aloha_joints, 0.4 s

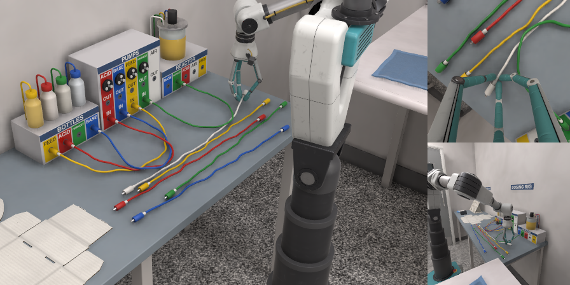R joints 41 82 -68 109 74 -66 19, 417 -516 819, 0 0 -100, 98 18 0, 8, tips 0 -13 200, 6 4 201, -9 5 200. Torso joints 429. Base. Camera -275 1092 1795, 37 -75 -55, -89 -46 3
[0.710, 1.435, -1.188, 1.902, 1.284, -1.156, 0.332, 0.04, 0.000, -0.013, 0.200, 0.006, 0.004, 0.201, -0.009, 0.005, 0.200, 0.429, 0.000, 0.000, 0.000]

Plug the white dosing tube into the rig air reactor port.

[0.714, 1.438, -1.183, 1.906, 1.291, -1.164, 0.330, 0.00, 0.000, -0.004, 0.197, -0.006, -0.004, 0.196, -0.001, 0.000, 0.196, 0.429, 0.000, 0.000, 0.000]
